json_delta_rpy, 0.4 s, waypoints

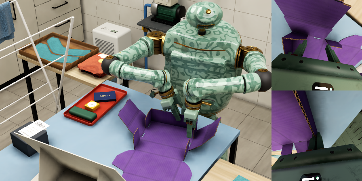R 451 6 52, -1 42 -91, -100 -5 -1, 3. L 556 99 84, 2 -1 -100, 100 5 2, 64. Base. Camera 1925 470 1186, -77 -35 -54, -40 92 -2

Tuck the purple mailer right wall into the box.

{"right": {"position": {"x": 0.0, "y": 0.0, "z": -6.0}, "rotation": {"roll": -0.1, "pitch": 0.0, "yaw": 0.3}, "grip": 0.00}, "left": {"position": {"x": 72.1, "y": 9.8, "z": -10.0}, "rotation": {"roll": 0.0, "pitch": -8.3, "yaw": 0.0}}, "base": {"forward": 0.3, "left": 0.0, "turn_left": 0.0}}
